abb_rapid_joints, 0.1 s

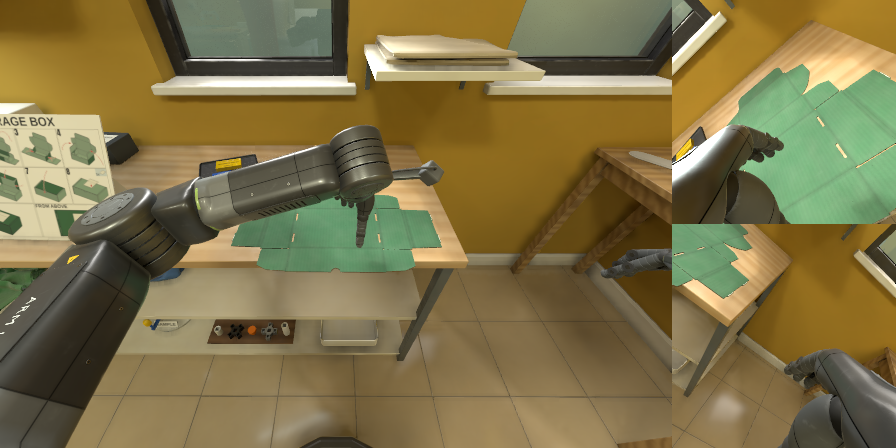R joints 46 131 -46 129 108 -33 12, 335 -451 939, 0 0 -100, 100 0 0, 96, tips 15 -12 123, 21 106 124, 4 106 125, -13 107 122, -28 104 102. L joints 95 10 -75 94 50 -97 76, 538 -46 919, 0 0 -100, -100 0 0, 96, tips 15 12 123, 21 -106 124, 4 -106 125, -13 -107 122, -28 -104 102. Torso joints 189. Base. Head 0 35. Camera 157 -2 1276, 72 0 -69, 0 -100 0
T_ROB_R: MoveAbsJ [45.5,130.9,-45.9,129.1,107.5,-33.3,11.7], vmax, fine, tool0;
T_ROB_R: g_MoveTo 96.0;
T_ROB_R: Set_thumb [14.9,-12.0,123.1];
T_ROB_R: Set_index [21.1,105.6,124.2];
T_ROB_R: Set_middle [3.9,106.3,125.3];
T_ROB_R: Set_ring [-12.6,106.7,121.6];
T_ROB_R: Set_little [-28.2,104.3,102.2];
T_ROB_L: MoveAbsJ [94.6,9.7,-75.3,94.0,49.8,-97.4,76.3], vmax, fine, tool0;
T_ROB_L: g_MoveTo 96.0;
T_ROB_L: Set_thumb [15.1,12.0,123.1];
T_ROB_L: Set_index [21.1,-105.7,124.2];
T_ROB_L: Set_middle [4.0,-106.2,125.3];
T_ROB_L: Set_ring [-12.5,-106.9,121.6];
T_ROB_L: Set_little [-28.1,-104.4,102.2];
Set_torso [189.0];
Set_base [0.0,0.0,0.0];
Set_head [0.1,35.1];

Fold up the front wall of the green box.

T_ROB_R: MoveAbsJ [45.5,130.9,-45.8,129.1,107.5,-33.3,11.7], vmax, fine, tool0;
T_ROB_L: Set_thumb [39.6,-5.0,124.1];
T_ROB_L: Set_index [22.1,-113.7,120.2];
T_ROB_L: Set_middle [4.0,-112.2,124.3];
T_ROB_L: Set_ring [-12.5,-108.9,121.1];
Set_base [0.0,-0.1,0.0];
